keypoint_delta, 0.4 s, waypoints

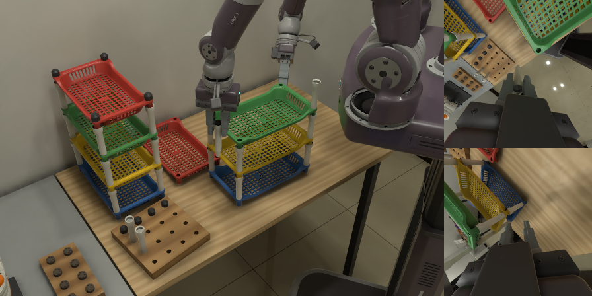R 178 848 1325, -12 79 -60, 14 61 78, 25. L -23 716 928, -2 100 0, 97 2 -22, 22. Base. Camera 1037, -1 64 77, 100 2 0

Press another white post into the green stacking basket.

R500500500501500500501500500 L545472546483500509526502492 B500500500
